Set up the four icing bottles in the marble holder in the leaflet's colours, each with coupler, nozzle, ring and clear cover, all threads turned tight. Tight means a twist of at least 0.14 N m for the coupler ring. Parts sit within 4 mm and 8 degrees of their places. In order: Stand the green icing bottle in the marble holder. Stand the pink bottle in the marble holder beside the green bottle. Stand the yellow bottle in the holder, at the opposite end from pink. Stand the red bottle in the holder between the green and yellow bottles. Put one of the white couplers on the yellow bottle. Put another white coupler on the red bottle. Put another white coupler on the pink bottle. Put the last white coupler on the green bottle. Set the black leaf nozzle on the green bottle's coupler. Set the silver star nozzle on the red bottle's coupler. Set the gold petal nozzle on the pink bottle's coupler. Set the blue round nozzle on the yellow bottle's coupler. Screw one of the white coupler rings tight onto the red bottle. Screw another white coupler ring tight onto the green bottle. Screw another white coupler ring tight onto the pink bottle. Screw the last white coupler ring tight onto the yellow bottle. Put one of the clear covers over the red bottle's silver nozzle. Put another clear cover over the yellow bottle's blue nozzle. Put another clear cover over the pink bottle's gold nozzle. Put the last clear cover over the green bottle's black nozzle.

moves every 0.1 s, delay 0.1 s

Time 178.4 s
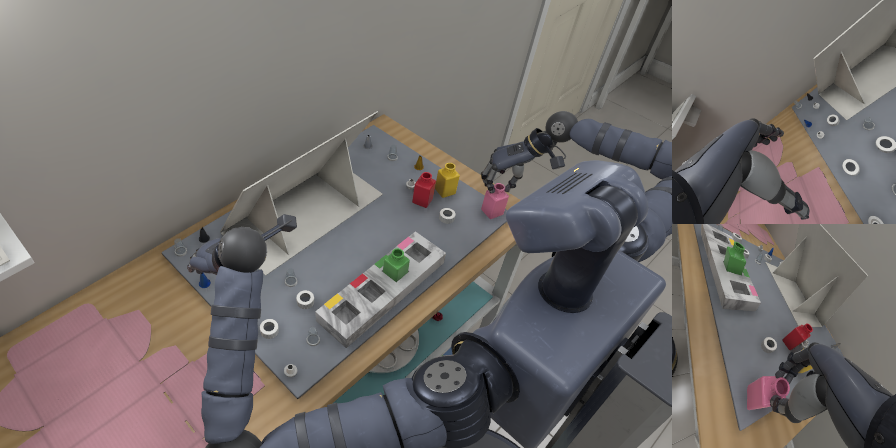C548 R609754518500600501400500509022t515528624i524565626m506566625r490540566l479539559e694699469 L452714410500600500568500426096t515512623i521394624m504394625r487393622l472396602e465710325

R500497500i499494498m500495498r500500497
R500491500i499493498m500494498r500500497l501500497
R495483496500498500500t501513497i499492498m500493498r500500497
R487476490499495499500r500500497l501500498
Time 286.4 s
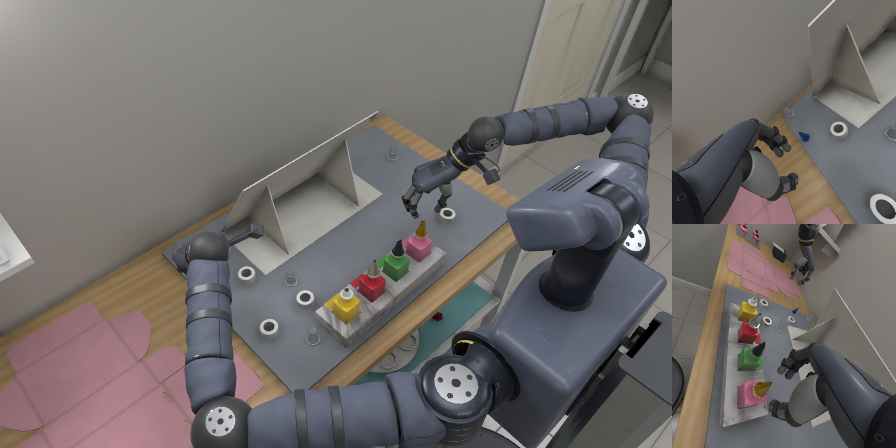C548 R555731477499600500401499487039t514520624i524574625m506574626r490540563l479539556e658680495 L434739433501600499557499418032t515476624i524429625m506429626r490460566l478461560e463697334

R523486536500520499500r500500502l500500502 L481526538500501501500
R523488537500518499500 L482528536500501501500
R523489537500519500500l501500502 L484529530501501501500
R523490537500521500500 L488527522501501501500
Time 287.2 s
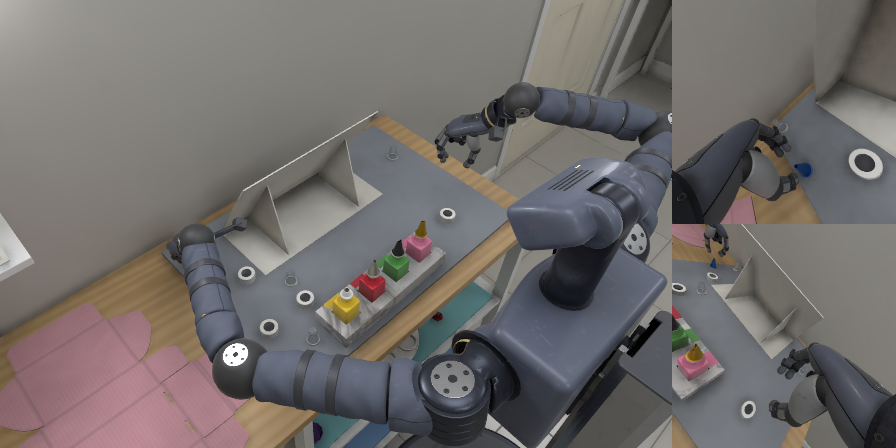C548 R575720510499600500415500553039t514519624i524574625m506574625r490540566l479539559e675686487 L422760456500600499554500416032t515477624i524429625m506430626r490460566l478461560e465706361

R513495521500512500500
R507497513501508500500 L500499499500501500500
R504498506
R501499501 L499500500
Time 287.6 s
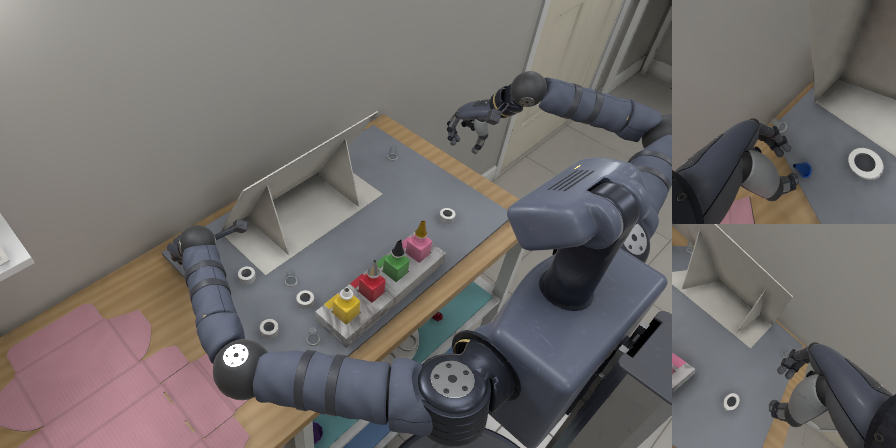C548 R580718518499600500425500566039t514519624i524574625m506574625r490540566l479539559e676687486 L422760456500600500554500416032t515477624i524429625m506430626r490460566l478461560e465707361

hold
hold
L500503500m500501500
L500508500t500495499i500502500m500503499r500500499l501500499
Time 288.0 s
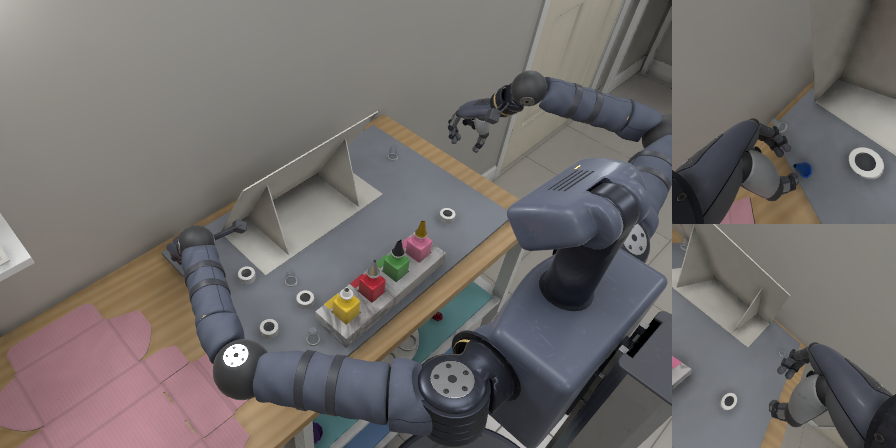C548 R580718519500600500426500567039t514519624i524574625m506574625r490540566l479539559e676687486 L422760456500600500554500416032t515477624i524429625m506430626r490460566l478461560e465707361

L500515499t500499500m500501500r500501500l501500500
L500521499t500496499m500502499r500500499l500500499
L500522500t500501500m500499500r500500501l500500501
L500518501l500500501
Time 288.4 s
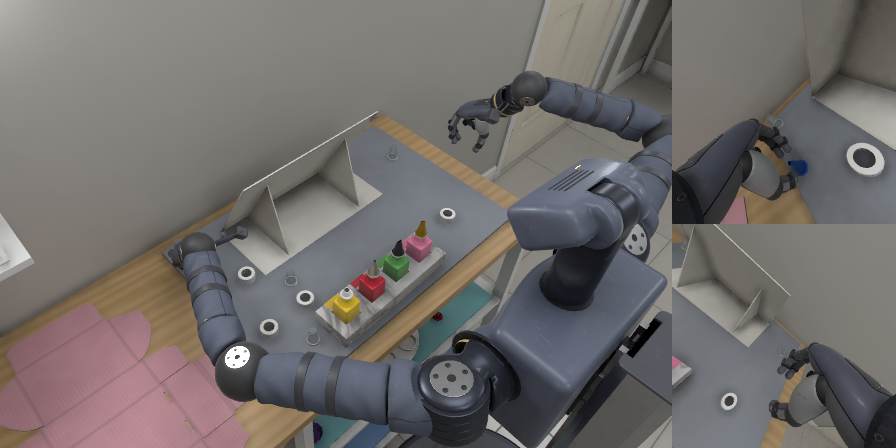C548 R580718518500600500425500567039t514519624i524574625m506574625r490540566l479539559e676687486 L422767455500600500554500416028t515474624i523431625m506432625r490460566l479461559e465710361

L501514500l501500500
L501510500l500500499e501501499
L500505499r500500499
hold
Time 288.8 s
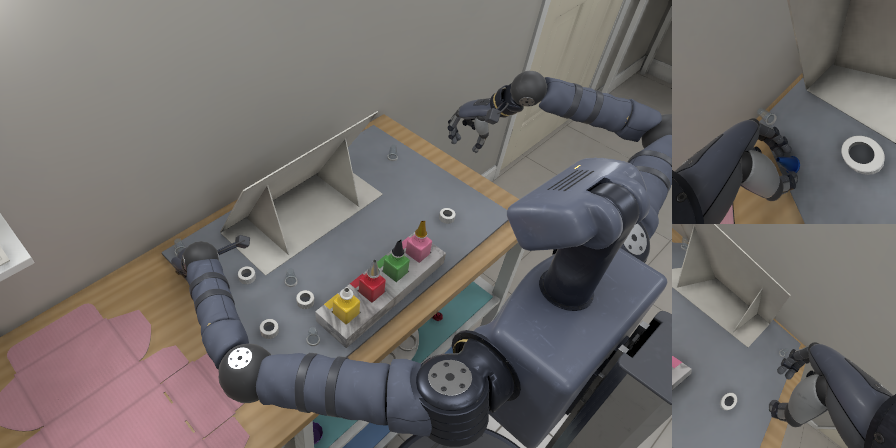C548 R580718519500600500425500567039t514519624i524574625m506574625r490540566l479539559e676687486 L422773456500600500554500416029t515475624i523431625m506431625r490460567l479461560e466712362

hold
L500500500
Lt500497500i500504500m500504500
hold
Lt500497500i500505500m500505500
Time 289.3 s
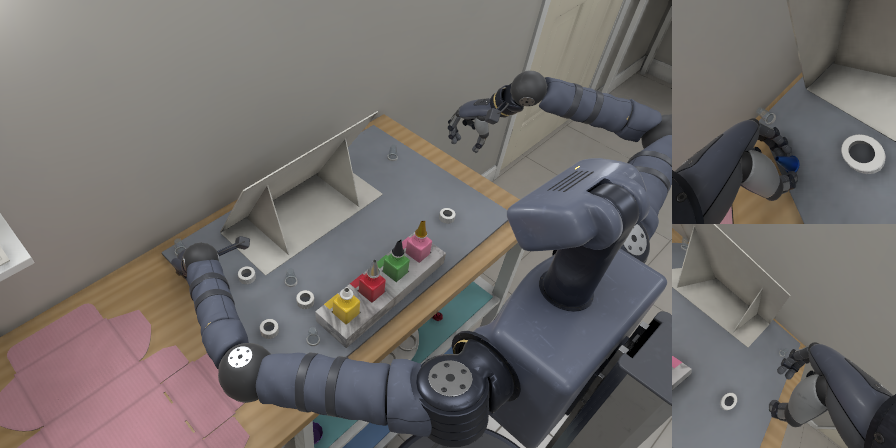C548 R580718519500600500425500567039t514519624i524574625m506574625r490540566l479539559e676687486 L422774456500600500554500416024t515473624i523434625m506434625r490460566l479461559e466712362

Lt500497500i500505500m500505500
Li500505500m500505500
Lt500497500i500505500m500505500
Lt500497500i500505500m500505500
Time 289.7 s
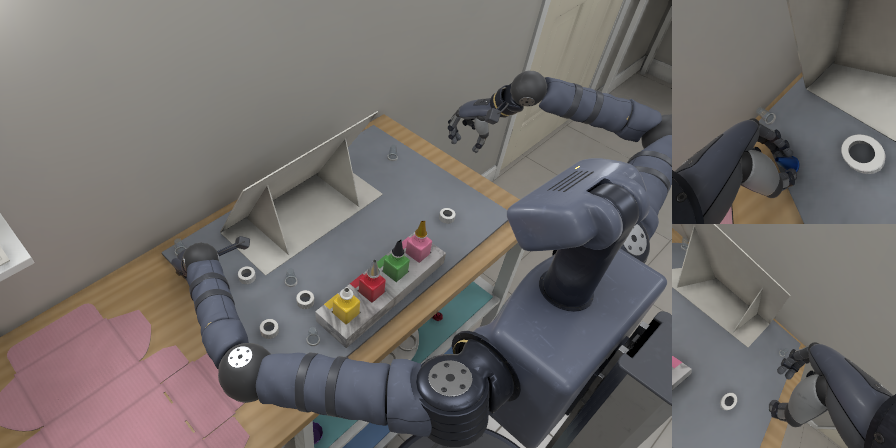C548 R580718518500600500425500567039t514519624i524574625m506574625r490540566l479539559e676687486 L422774456500600500554500416016t515470624i524439625m506439625r490460566l479461559e466712362

Lt500502500i500505500m500505500
Lt500497499i500502499m500501499
Lt501490497i499502498m500502498r500500498l500500498
Lt501484496i499504498m500504498r500500497l501500497
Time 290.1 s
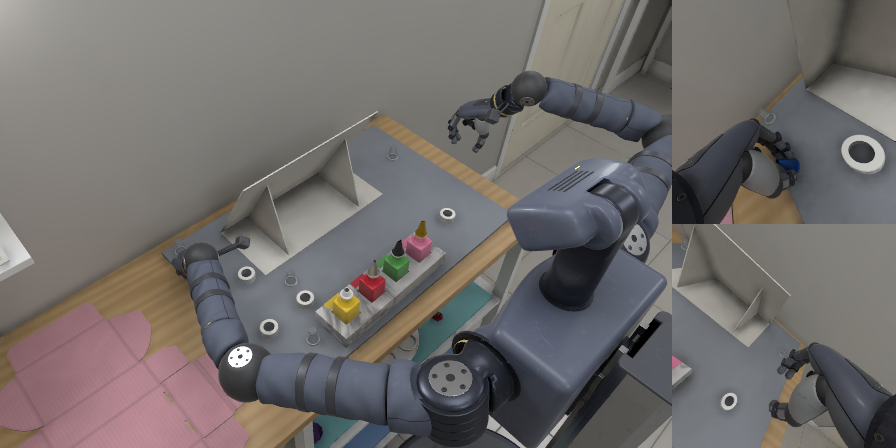C548 R580718518500600500425500567039t514519624i524574625m506574625r490540566l479539559e676687486 L422773456500600500554500416014t515471624i524443625m506442625r490460566l479461559e466712362

Lm500505497r500500497
L500499500i499507498m500507497r500500497l501499497
L500494500t500489497r500500497
L501487500500501500500r500500497l500500498
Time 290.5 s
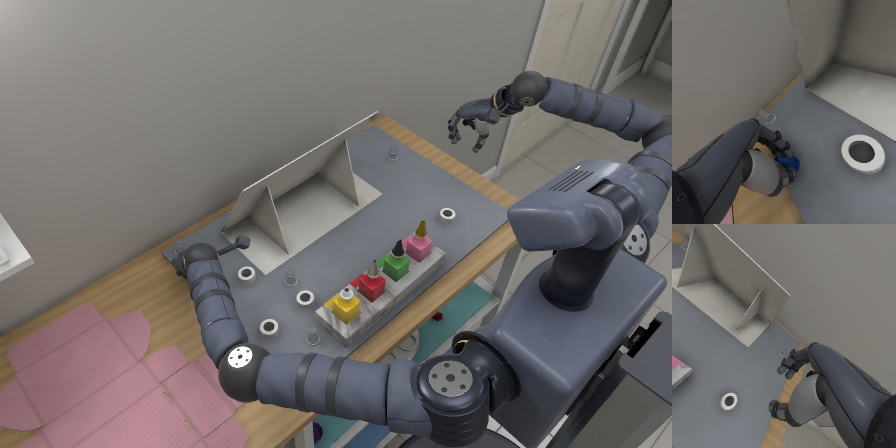C548 R580718519500600500425500567039t514519624i524574625m506574625r490540566l479539559e676687486 L422773456500600500554500416011t516468624i524442625m507441625r490460561l479460555e466712362

L509478497501507500500m499507497r500500497l500500498
L519472494501513500500
L530471489500515500500
L540474487500514500500t501488497r499499498l500499498
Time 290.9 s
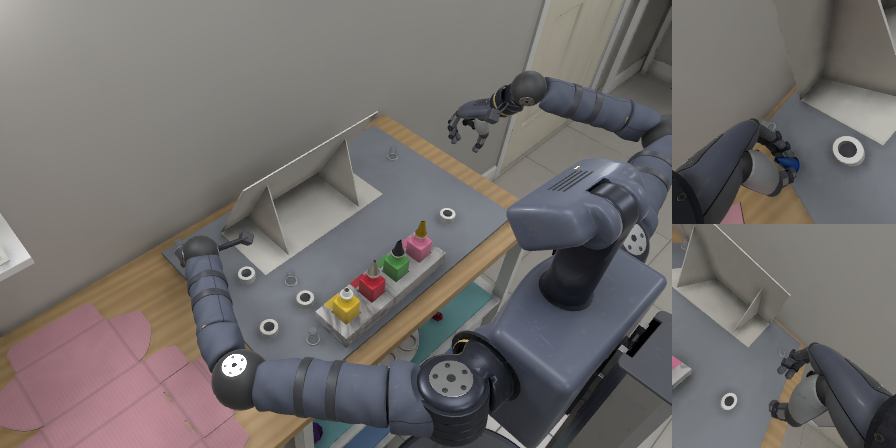C548 R580718519500600500425500567039t514519624i524574625m506574625r490540566l479539559e676687486 L428763454500600501542501409011t515468624i524442625m506441625r491460559l479460553e464709357

L546478486500513499500e496488472
L548481485499512499500
L548481485499513499500r500498499l500499499
L548482484500514499500
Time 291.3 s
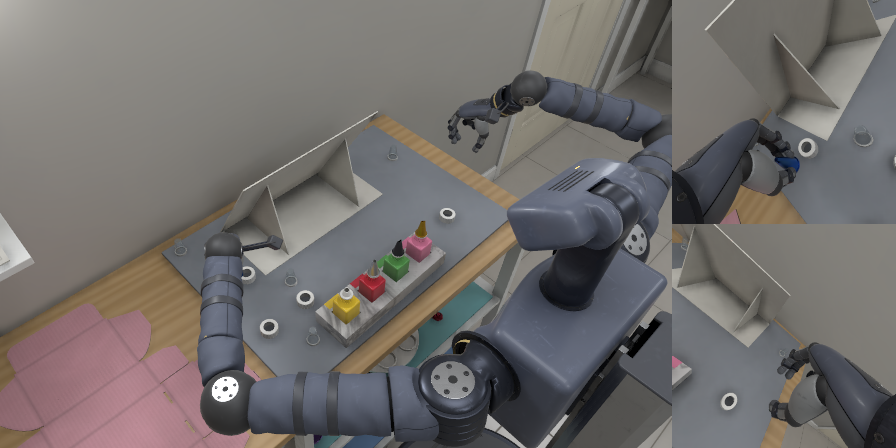C548 R580718518500600500425500567039t514519624i524574625m506574625r490540566l479539559e676687486 L448754448499600500524500403011t515468624i524442625m506441625r490459557l478459551e463704346

L548482485500515499500
L548482485499515499500
L548481485499515500500
L548481485500515499500e500490489
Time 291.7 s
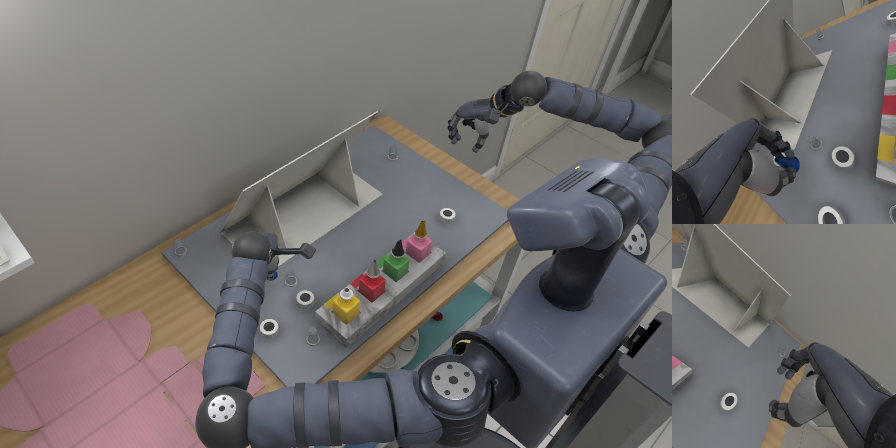C548 R580718518500600500425500567039t514519624i524574625m506574625r490540566l479539559e676687486 L469746441499600500502500400011t515468624i524442625m506441625r490458556l478458551e463702338

L548482485500514499500
L549482485500514499500
L549484485499514499500
L548487485499513499500
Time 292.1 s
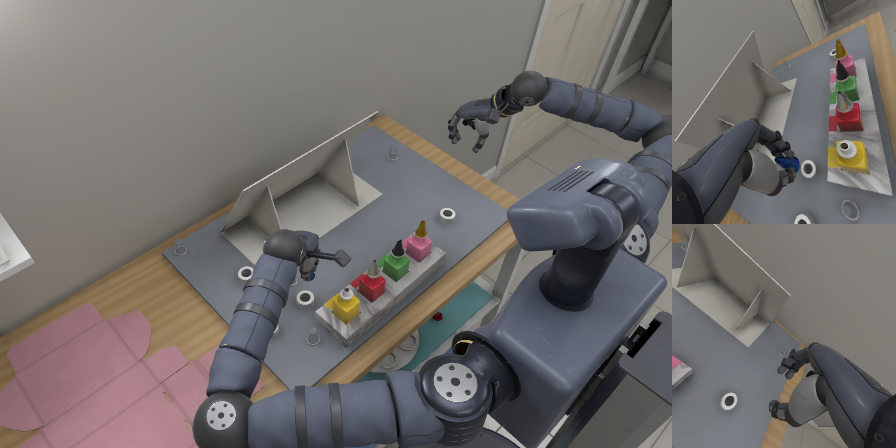C548 R580718518500600500425500567039t514519624i524574625m506574625r490540566l479539559e676687486 L490738435499600501480501402011t515468624i524442625m506441625r490458556l478458551e463698334

L544494486500515499500
L536502488500516500500
L522509493500513500500
L509511497500509499500t502488496
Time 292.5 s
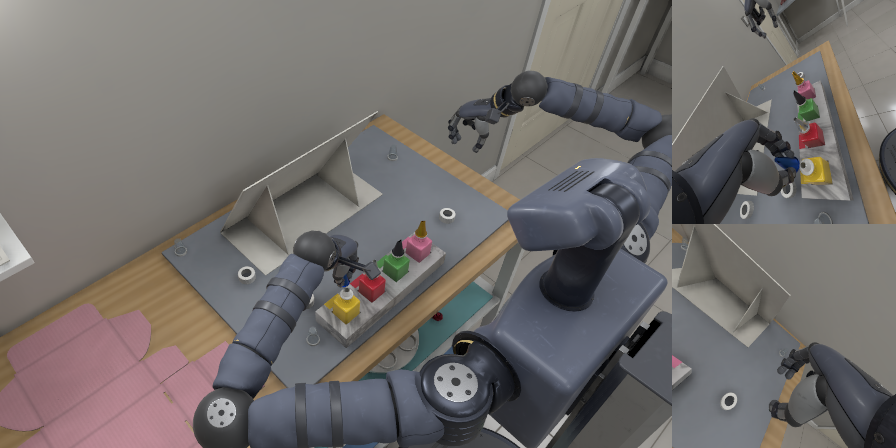C548 R580718518500600500425500567039t514519624i524574625m506574625r490540566l479539559e676687486 L508737429499600501458500409011t515468624i524442625m506441625r490458556l478458551e463699336

L502507500
hold
L500500500
hold
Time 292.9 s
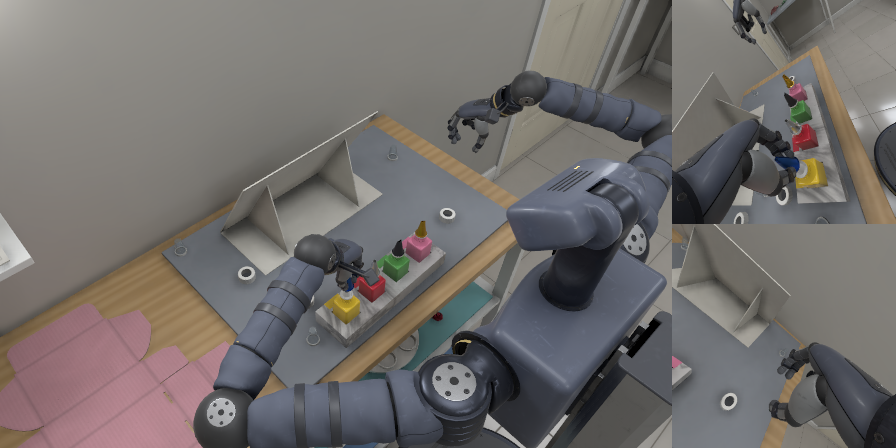C548 R580718518500600500425500567039t514519624i524574625m506574625r490540566l479539559e676687486 L508739429500600501454501411011t516468624i524442625m506441625r490458556l478458551e463700336

L500501500
L499505500
L499509499
L499512499501500500500
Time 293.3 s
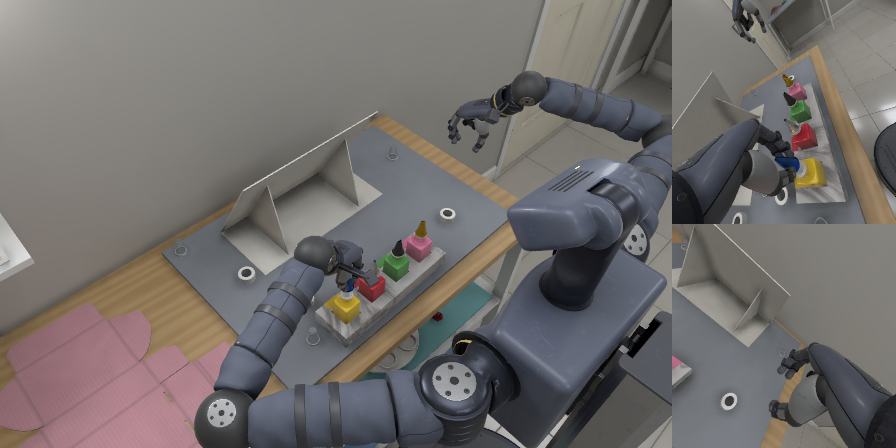C548 R580718519500600500425500567039t514519624i524574625m506574625r490540566l479539559e676687486 L508740429500600501455501411011t516468624i524442625m506441625r490458556l478458551e463700336

L500512500
L500511500e500500498
L500508500e500499499
L500504500
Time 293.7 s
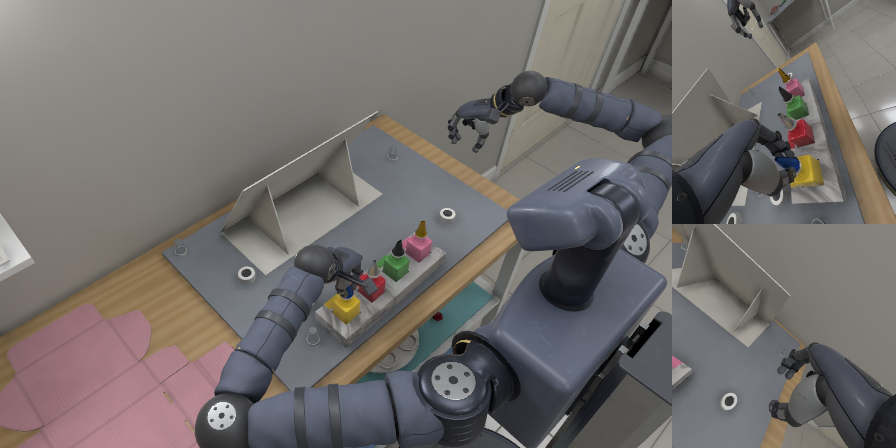C548 R580718518500600500425500567039t514519624i524574625m506574625r490540566l479539559e676687486 L508745429500600501454501411011t516468624i524442625m506441625r490458556l478458551e463702335

hold
hold
Lt500494498i499503499m500503499
L500501500499501500500t499500500i500501500m500501500
Lt500501500i500498500m500498500
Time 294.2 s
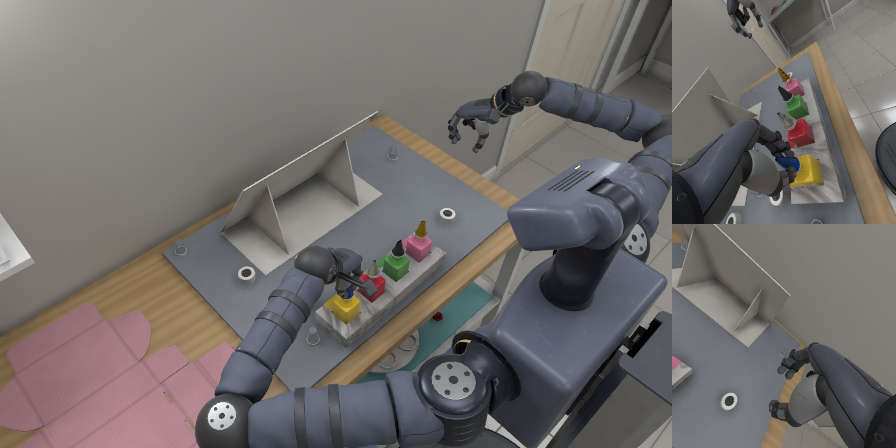C548 R580718518500600500425500567039t514519624i524574625m506574625r490540566l479539559e676687486 L508746429500600502454502411011t516468624i524442625m506442625r490458556l478458551e463702335

L500500499500500500500t500502500i500497500m500497500
L500495499t500503500i500496500m500495500
L500487500500499500500t500508500i500489500m500490500r500501502l500501501
L500475500500498500500t500515500i500483500m500483500r500503503l501502505
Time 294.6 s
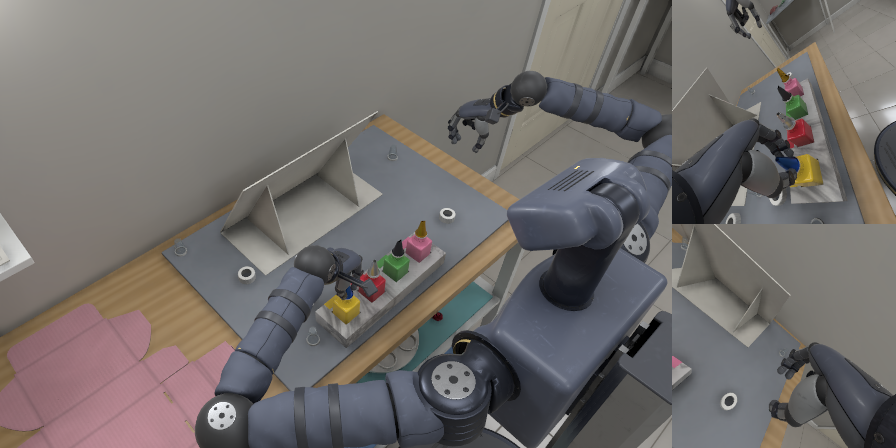C548 R580718519500600500425500567039t514519624i524574625m506574625r490540566l479539559e676687486 L508745429500600501454501411017t516471624i524439625m506438625r490458556l478458551e463702335

L497469500500495500500t500514500i500483500m500484500r500501506l500501504
L484479498500487500500r500501504l501502504
L470496496499480500500t499504500i499496500l500501504
L460511494499480500500r500500502l501501504
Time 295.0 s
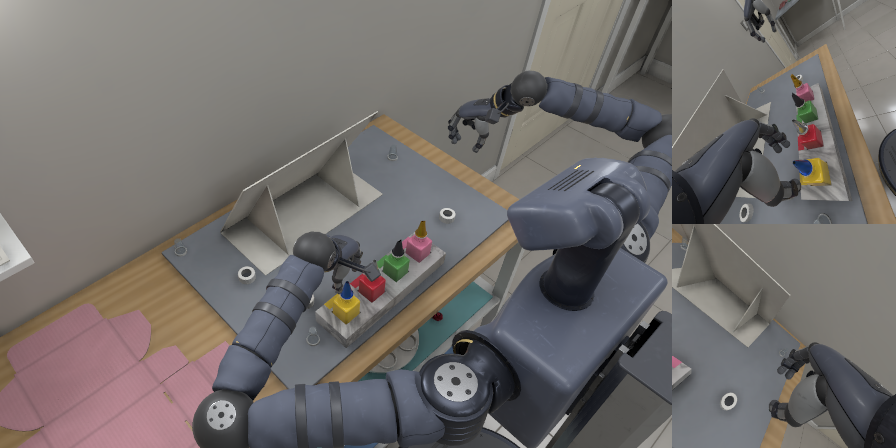C548 R581718519500600500425500567039t514519624i524574625m506574625r490540566l479539559e676687486 L505735429500600501464501407051t516486624i524420626m506420625r490460562l478460555e463698334

L455521493500483500500r500500502
L454526493500484500500r500500502
L455527494500485500500r500500502
L456529494500485500500r500500502
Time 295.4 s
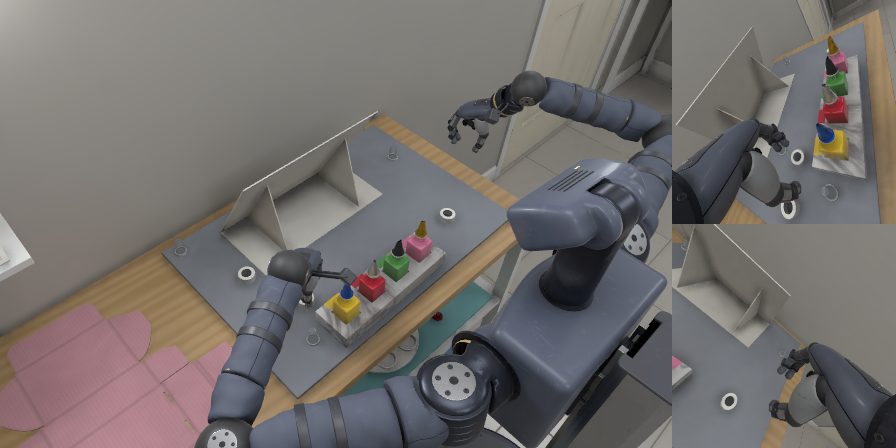C548 R580718518500600500425500567039t514519624i524574625m506574625r490540566l479539559e676687486 L484744425500600501494501400053t515488624i523419626m506419625r490460564l479461559e465701322

L458531494499484501500e503504489
L465531495499483501500
L474529496500483500500
L486523498500486500500
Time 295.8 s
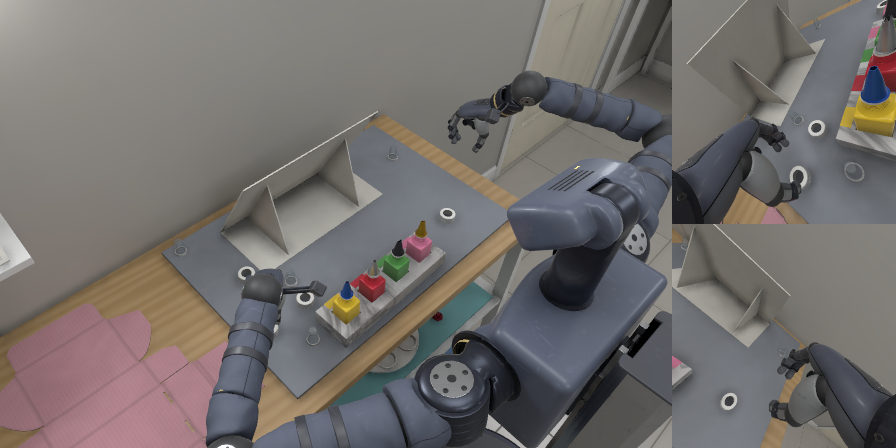C548 R580718518500600500425500567039t514519624i524574625m506574625r490540566l479539559e676687486 L467757423500600500518500402053t515488624i523419626m506419625r490460566l479461559e467704319

L495515499500490501500
L499507500
hold
hold
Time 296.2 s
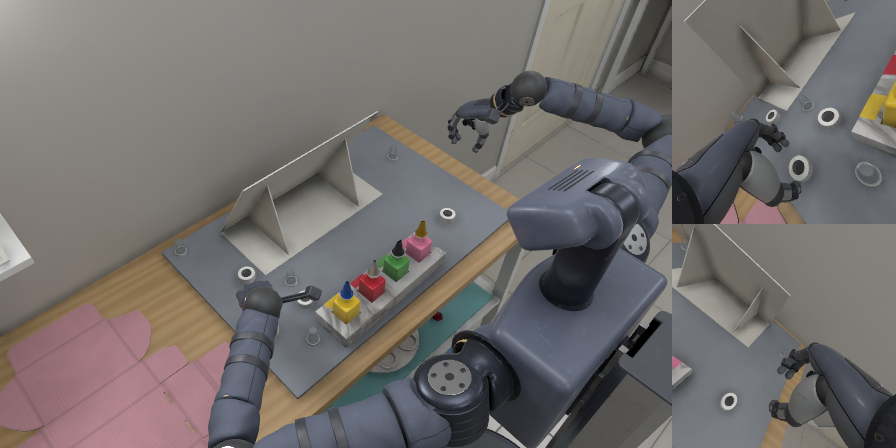C548 R580718519500600500425500567039t514519624i524574625m506574625r490540566l479539559e676687486 L465763423500600500530500405053t515488624i523419626m506419625r490460566l479461559e467705319

hold
L500505500t500497500i500501500m500501500
L500512500t501492500i500504500m500503500r500500499l500499499
L500519499t500497500i500501500m500501500r500499500l500499500
L499522499t500501500r500500501l500500501
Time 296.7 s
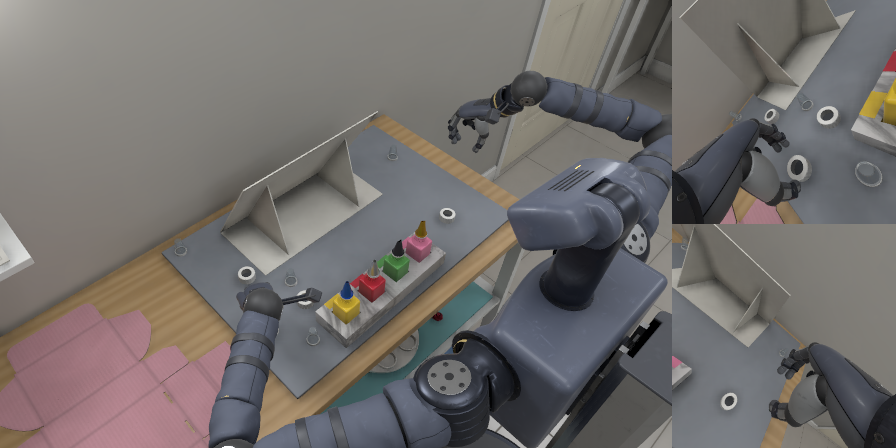C548 R580718518500600500425500567039t514519624i524574625m506574625r490540566l479539559e676687486 L465765423500600500530500405049t515484624i523421626m506420625r490460566l479461559e467706320

L499519500i500499500r500500501
L501514500
L501507500
L500502500
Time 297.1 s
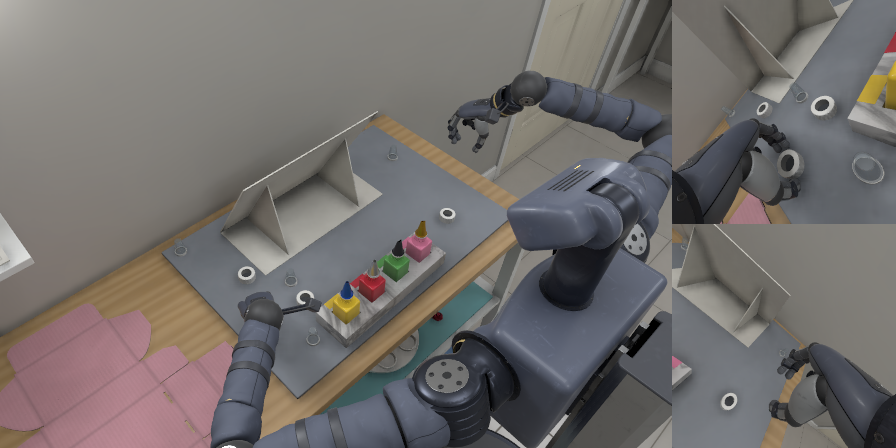C548 R580718518500600500425500567039t514519624i524574625m506574625r490540566l479539559e676687486 L465774422500600500530500405050t515485624i523421626m506420625r490460566l479461560e467709320

hold
hold
Lt500496500i500504500m500504500
Lt500495500i500505500
Lt500495500i500505500m500505500
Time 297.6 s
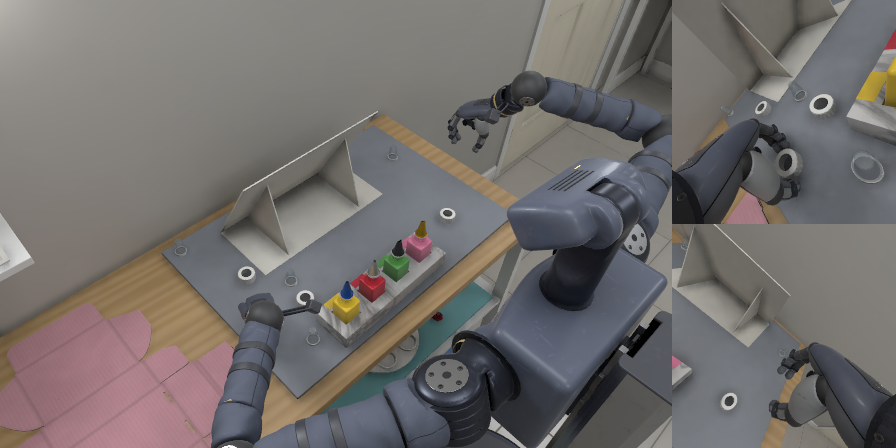C548 R580718518500600500425500567039t514519624i524574625m506574625r490540566l479539559e676687486 L464774423500600500530500405044t515482624i523424626m506424625r490460566l479461560e467709320

Lt500496500i500506500m500504500
Lt500496500i500506500m500504500
Lt500501500i500501500m500504500
Lm500504500
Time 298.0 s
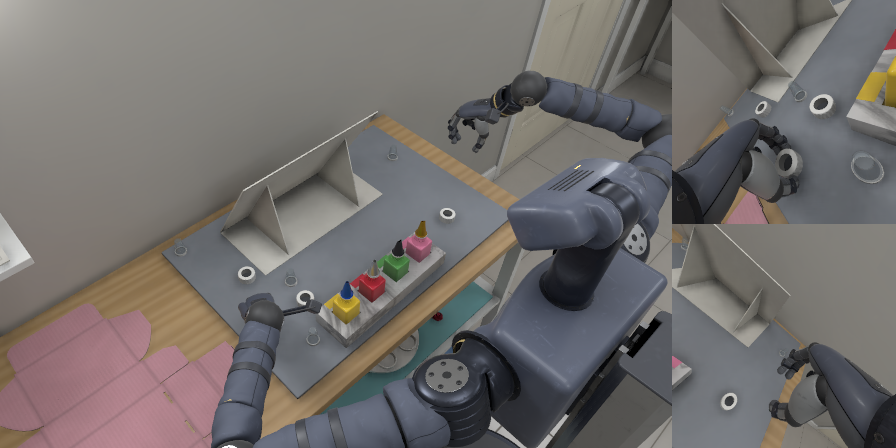C548 R580718518500600500425500567039t514519624i524574625m506574625r490540566l479539559e676687486 L464774423500600500530500405037t515480624i524428626m506428625r490460566l479461560e467709320

Lt500498500i500503499m501500500
Lt501486498i500508499m500503499r500500498l500500498
Lt502478495i499511497m500507497r500500497l501500497
L500499500t502478495i499511497m500509497r500500497
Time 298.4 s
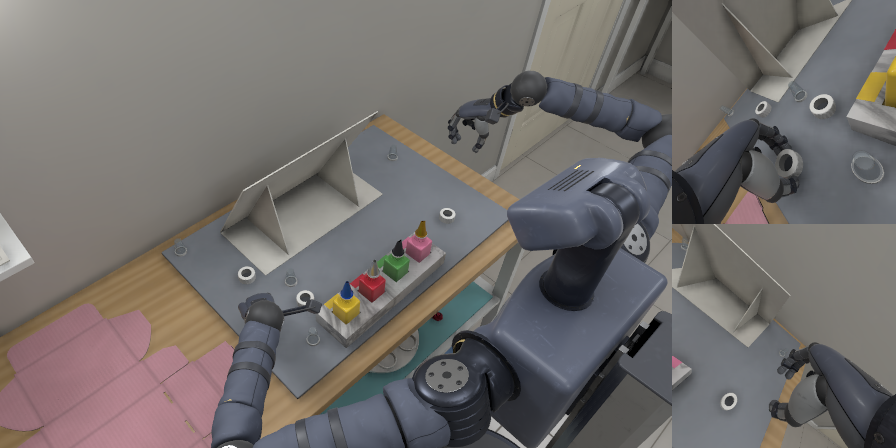C548 R580718518500600500425500567039t514519624i524574625m506574625r490540566l479539559e676687486 L464774422500600500530500405035t515479624i524429626m506429625r490460565l479461559e467709320

L500494500t502479495i498513497m500510497r500500497l501499497
L500486500500499500500t502478494r500500497
L500474500500494500500r500500497l500500498
L501464500500489499500t502477494r500500497l500500498e498486499
